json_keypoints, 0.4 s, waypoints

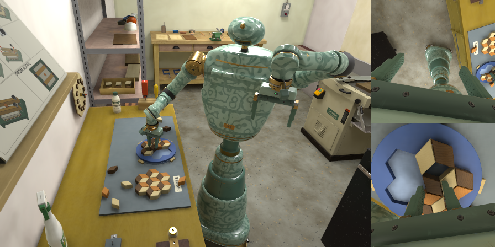R 265 -397 61, 0 0 -100, 1 -100 0, 35. L 481 200 502, 0 0 -100, 0 -100 0, 110. Base. Camera 1299 205 935, -80 -31 -52, -39 92 4
{"right": {"points": [265.6, -397.3, 181.5, 264.7, -369.7, 61.5, 265.4, -424.8, 61.5]}, "left": {"points": [481.4, 200.0, 622.4, 481.1, 135.0, 502.4, 481.1, 265.0, 502.4]}, "base": [0.0, 0.0, 0.000]}

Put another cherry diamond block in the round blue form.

{"right": {"points": [247.6, -410.1, 201.8, 248.4, -378.6, 81.8, 245.9, -441.7, 81.9]}, "left": {"points": [481.2, 200.1, 622.5, 480.9, 135.1, 502.5, 480.8, 265.1, 502.5]}}
